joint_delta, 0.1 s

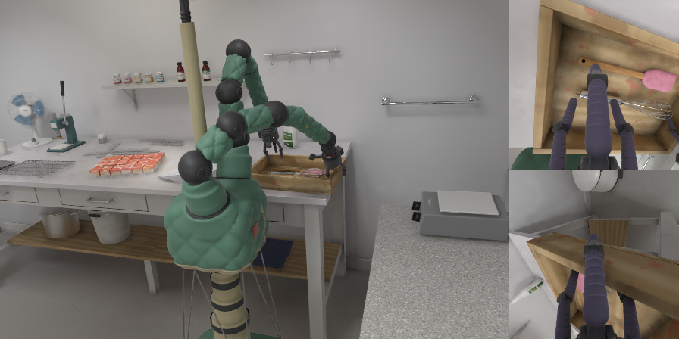R joints -54 67 27 50 15 25 15, 391 485 946, 4 55 -83, 45 -75 -48, 66. L joints 85 -21 29 125 13 13 32, 81 551 1006, 10 23 -97, 76 60 22, 66. Torso joints 292. Camera 725 -1412 1677, -34 88 -34, 94 33 -8

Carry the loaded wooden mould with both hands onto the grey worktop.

R500501501500498496500460 L581356631514709464328499 T499
